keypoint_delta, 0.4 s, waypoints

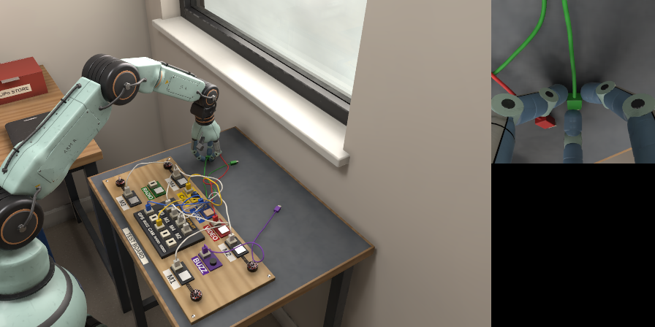R -124 917 1232, 1 100 9, -79 -4 61, 18, tips 0 -14 147, 15 9 147, -17 10 147. Base. Camera 934, 0 61 79, 100 0 0

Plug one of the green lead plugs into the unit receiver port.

R500486500486500511514501488t500511494i484490491m515491491 B500500500
